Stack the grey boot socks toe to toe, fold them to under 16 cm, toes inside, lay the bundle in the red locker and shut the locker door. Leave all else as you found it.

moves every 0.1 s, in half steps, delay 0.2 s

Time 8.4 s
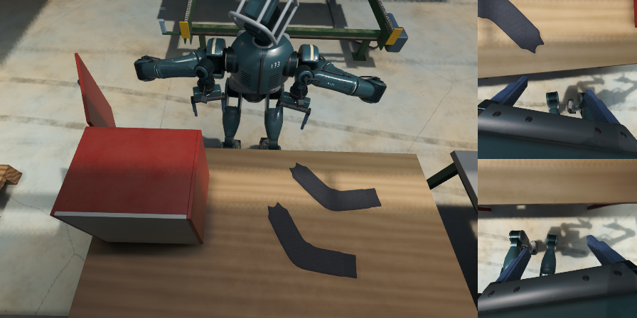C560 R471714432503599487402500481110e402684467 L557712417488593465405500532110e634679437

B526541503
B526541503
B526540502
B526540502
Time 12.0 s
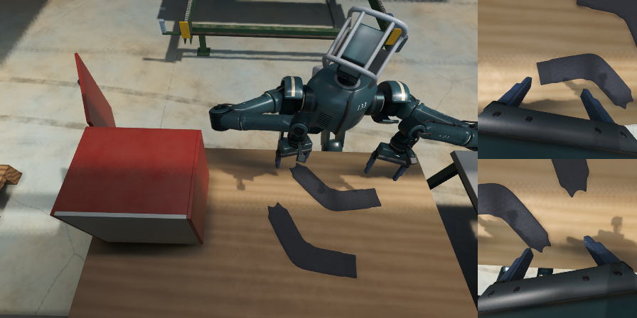C560 R553715370504599487403500476096e485685403 L638713357490593464404500528092e717680382

R484528433496490498464 L452526393497494500465
R483530429494490499500 L449528387496494501500e439510459
R483532429494490499500 L449528387496494501500e437506464
R483530429496490498500 L450528384496496501500
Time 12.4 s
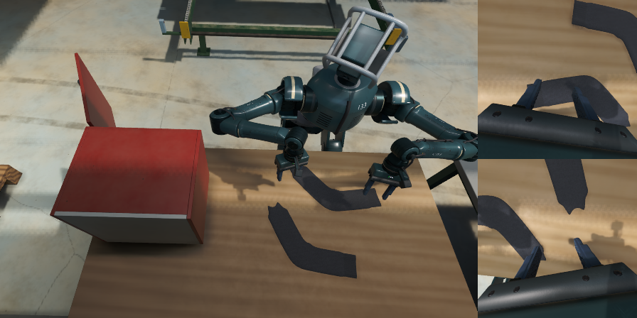C560 R549720357506599485405501470060e485689402 L628718337491592463403501524056e707683373

R485530430496490498500 L448528385496496501500
R486532434494490499500 L448528385496494501500
R488534440494492499500 L449528387496494501500
R490534449497494500500 L452528390496494501500
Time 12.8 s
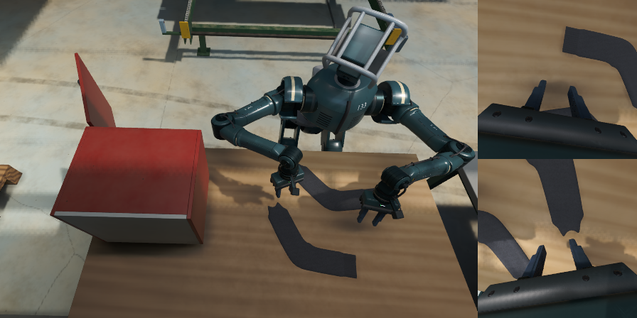C560 R546727342507598483407501463046e486692399 L618724313492592461402500521043e692685365

R493536457e508506488 L457532396496496501500
R498540466 L467542411496498501500
R499538470 L479550430
R498536476 L490552446498498501500
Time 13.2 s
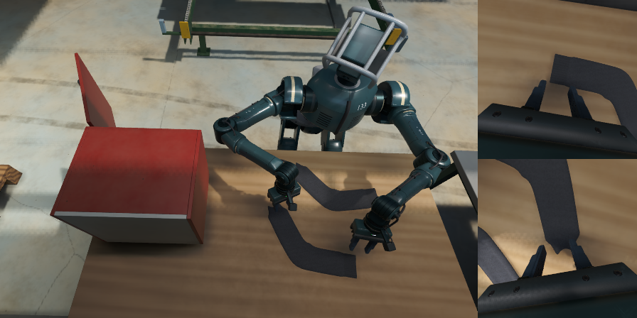C560 R544735332508598482409500459046e488695395 L609730290493591459402500517043e672689360

R499532480 L497550461
R500522487 L498536476
R501514492 L499522486497500500500
L499510493
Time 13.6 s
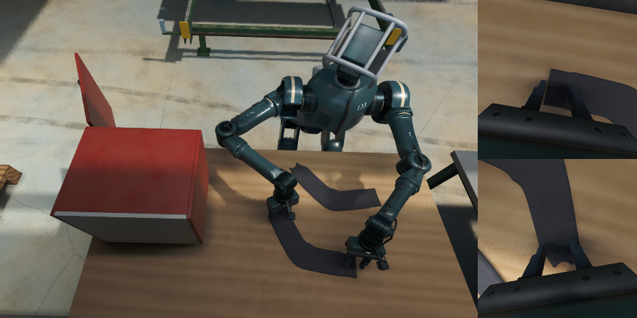C560 R544742327508598482409500460046e490697393 L607741280493591459401500516043e660695360

R500502497
hold
R500500500
L502500499
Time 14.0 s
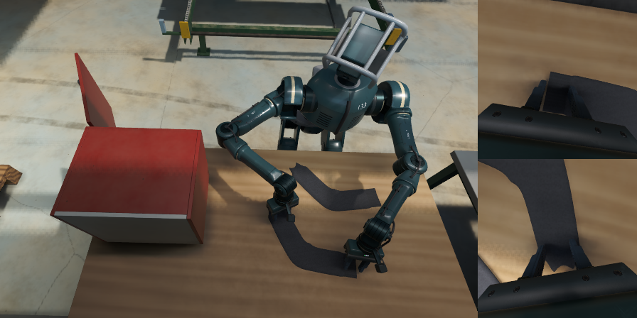C560 R544743326508598481409500460046e491698392 L607743279493591458401500516043e657697360

R500504500 L503504497500502500500
R499510498499502498500 L505510496
R499514498 L506514495501502502500
R497514500 L506512495
R498510501 L505510496
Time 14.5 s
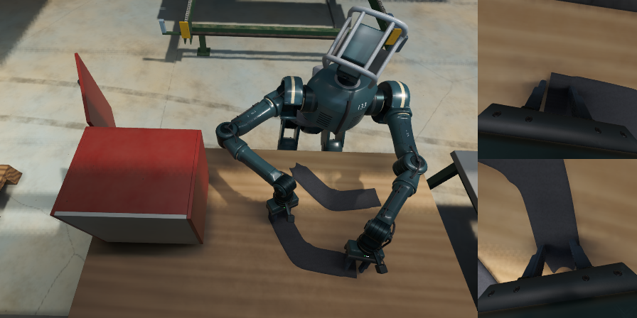C560 R544744326509598481408500460046e491699393 L607744278493591458401500517043e658697360

R500508500 L502508499
R500508500 L500510500
R499508498
R499506498
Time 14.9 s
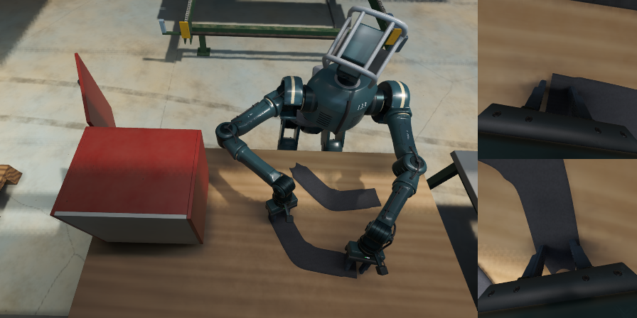C560 R544747326509598481408500460046e490699393 L608745277492591459402499518043e658698360

R500508500
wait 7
R500508500501502502490 L494510502500500497486
R500508500501502502490 L487510503500500497472
R499508498500500500490 L484510503
